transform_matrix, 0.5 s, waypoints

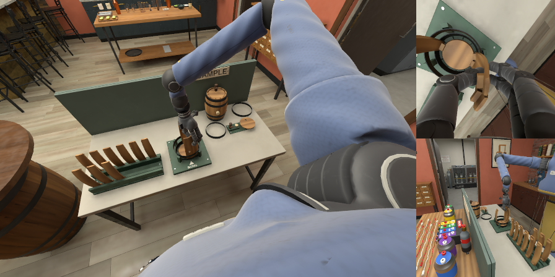R 627 -235 197, -20 -8 -98, -92 -33 21, 3, tips 0 -13 176, 15 13 177, -15 12 177. Base. Camera 122 -44 891, 54 -31 -79, -50 -87 0
matrix: 0.337 -0.921 -0.195 0.627 -0.941 -0.328 -0.079 -0.235 0.009 0.210 -0.978 0.197; gripper: 0.003; thumb: 0.000 -0.013 0.176; index: 0.015 0.013 0.177; middle: -0.015 0.012 0.177
base: 0.000 0.000 0.000

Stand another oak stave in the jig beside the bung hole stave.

matrix: 0.338 -0.921 -0.196 0.627 -0.941 -0.329 -0.078 -0.235 0.008 0.211 -0.978 0.195; gripper: 0.012; thumb: 0.000 -0.017 0.176; index: 0.015 0.017 0.178; middle: -0.015 0.016 0.178
